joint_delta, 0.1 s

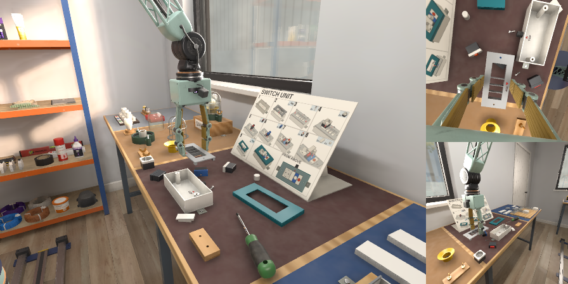R joints -4 35 110 1 35 -88, 746 53 85, 0 1 -100, -100 -3 0, 79. Torso joints 92. Base. Camera 412 -710 390, 45 83 -33, 87 -48 -3

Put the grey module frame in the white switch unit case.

R510489515490496678496 B500500500
